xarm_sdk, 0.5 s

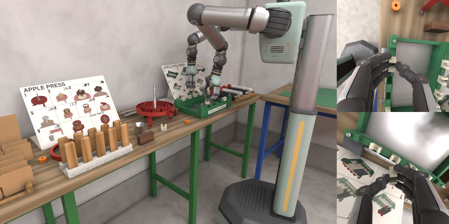R 567 -118 133, 0 -1 -100, -25 97 -1, 9, tips 0 -13 144, 23 11 146, 0 14 147, -23 10 146. L 388 72 114, 20 18 -96, 94 -33 13, 9, tips 0 14 145, 23 -12 146, 0 -14 147, -23 -10 146. Base. Camera 41 1343 499, 41 -85 -34, -90 -43 -1
right.set_servo_cartesian([567.2, -118.0, 133.3, -179.7, -0.3, -165.7])
right.set_gripper_position(62)
right.move_thumb(0.0, -13.3, 144.0)
right.move_index(23.0, 10.7, 146.0)
right.move_middle(0.0, 13.6, 146.6)
right.move_ring(-23.0, 10.3, 146.0)
left.set_servo_cartesian([387.8, 72.0, 114.2, 172.2, -13.4, 72.6])
left.set_gripper_position(64)
left.move_thumb(0.0, 13.6, 145.3)
left.move_index(23.0, -11.7, 146.2)
left.move_middle(0.0, -13.6, 147.0)
left.move_ring(-23.0, -9.6, 146.0)
base.move(0.0, 0.0, 0.0)

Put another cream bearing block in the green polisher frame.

right.set_gripper_position(0)
right.move_thumb(0.0, -11.0, 143.2)
right.move_index(23.0, 10.9, 145.5)
right.move_middle(0.0, 9.9, 145.5)
right.move_ring(-23.0, 10.7, 145.5)
left.set_servo_cartesian([382.1, 69.6, 101.5, 165.3, -10.6, 74.1])
left.set_gripper_position(40)
left.move_thumb(0.0, 11.9, 144.9)
left.move_index(23.0, -11.9, 146.1)
left.move_middle(0.0, -11.4, 146.1)
left.move_ring(-23.0, -9.8, 146.0)
base.move(0.0, 0.1, 0.0)
